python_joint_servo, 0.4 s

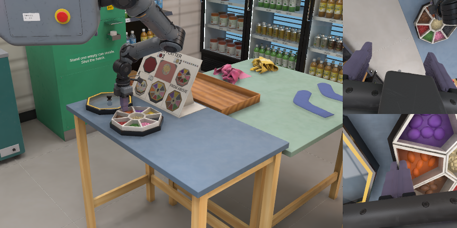R joints 38 38 -72 86 -66 -37 0, 391 -215 896, 1 0 -100, -84 -54 -1, 2. L joints 129 -2 -109 116 -55 26 -151, 314 -63 1288, 0 0 -100, 0 -100 0, 94. Torso joints 654. Base. Camera -1350 -278 1674, 90 -9 -42, -10 -100 0
right.servo_j([0.655, 0.666, -1.254, 1.499, -1.150, -0.650, 0.001])
right.gripper.move(0.002)
left.servo_j([2.247, -0.035, -1.904, 2.018, -0.952, 0.460, -2.627])
left.gripper.move(0.094)
torso.move(0.654)
base.move(0.000, 0.000, 0.000)

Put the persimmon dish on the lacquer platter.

right.servo_j([0.652, 0.664, -1.256, 1.493, -1.143, -0.651, -0.005])
right.gripper.move(0.022)
